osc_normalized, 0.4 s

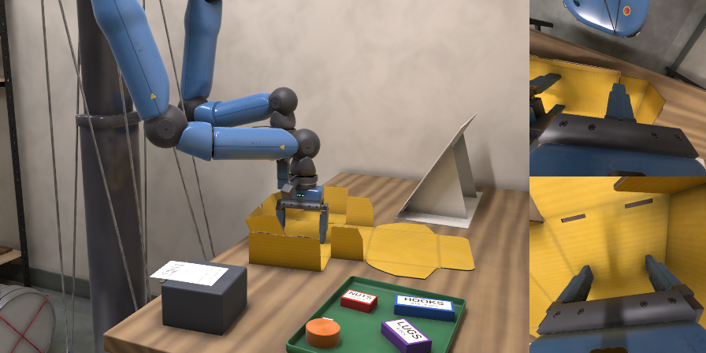R 427 22 15, 0 0 -100, -99 -14 0, 93. L 318 166 98, 2 0 -100, -14 99 0, 0. Base. Camera 851 -1165 454, -39 89 -23, 91 41 1

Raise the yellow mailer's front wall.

[0.000, 0.000, 0.000, 0.000, 0.000, 0.000, -0.99, 0.034, 0.005, -0.001, 0.001, 0.014, 0.001, 1.00, 0.000, 0.000, 0.000]
